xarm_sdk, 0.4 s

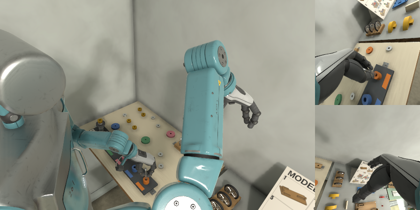R 552 -30 1295, 0 0 -100, 100 0 0, 96, tips 15 -12 123, 21 106 124, 4 106 125. L 364 168 875, 0 0 -100, -100 3 0, 8, tips 16 -35 124, 24 -57 125, 7 -59 126. Base. Camera 261 -415 1670, 19 79 -59, 98 -22 3
right.set_servo_cartesian([552.2, -29.7, 1295.1, -179.9, 0.0, 90.0])
right.set_gripper_position(850)
right.move_thumb(15.0, -12.0, 123.1)
right.move_index(21.2, 105.6, 124.3)
right.move_middle(4.0, 106.3, 125.3)
left.set_servo_cartesian([363.5, 168.4, 875.1, -179.9, -0.1, -91.6])
left.set_gripper_position(68)
left.move_thumb(15.8, -35.2, 124.4)
left.move_index(24.0, -56.9, 125.2)
left.move_middle(6.6, -58.8, 125.7)
base.move(0.0, 0.0, 0.0)

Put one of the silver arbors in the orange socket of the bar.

right.set_servo_cartesian([552.5, -29.7, 1295.0, -179.9, 0.0, 90.0])
left.set_servo_cartesian([364.0, 169.8, 873.2, -180.1, -0.1, -91.6])
left.set_gripper_position(0)
left.move_thumb(16.6, -44.7, 121.4)
left.move_index(23.1, -53.0, 124.0)
left.move_middle(6.3, -52.1, 122.9)
base.move(0.1, 0.0, 0.0)
